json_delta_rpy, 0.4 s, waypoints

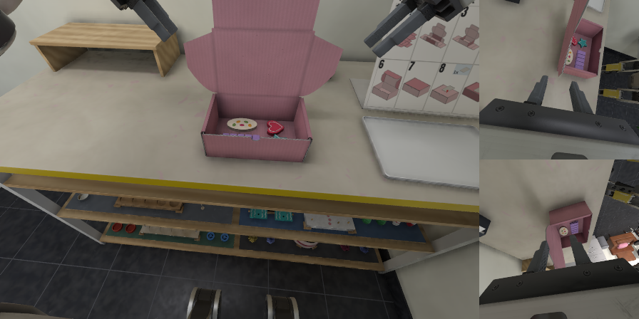R 549 -220 224, -1 55 -84, -100 2 3, 41. L 595 209 221, -4 -60 -80, -100 -3 7, 44. Base. Head 5 50. Camera 117 7 367, 64 6 -77, 9 -100 0

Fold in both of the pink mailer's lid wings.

{"right": {"position": {"x": 38.4, "y": 11.6, "z": -8.6}, "rotation": {"roll": 6.5, "pitch": -0.2, "yaw": -0.5}, "grip": 0.40}, "left": {"position": {"x": -7.7, "y": -0.9, "z": -5.7}, "rotation": {"roll": -3.4, "pitch": -2.1, "yaw": 0.2}, "grip": 0.37}, "base": {"forward": 0.2, "left": 0.0, "turn_left": 0.0}, "head": {"pan": 0.1, "tilt": -0.1}}
